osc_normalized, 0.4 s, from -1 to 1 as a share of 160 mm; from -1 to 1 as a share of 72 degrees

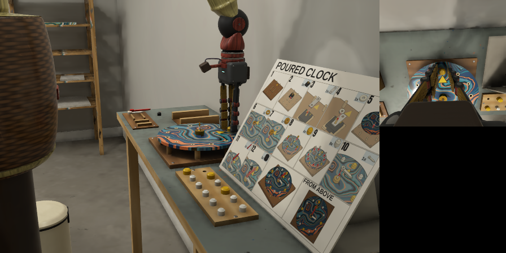R 668 -25 68, 0 0 -100, -1 -100 0, 28. Base. Camera 200 -1029 369, 31 91 -27, 95 -32 -1

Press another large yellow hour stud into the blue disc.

[-0.124, -0.115, 0.161, 0.002, 0.000, 0.000, 0.58, 0.000, 0.000, 0.000]
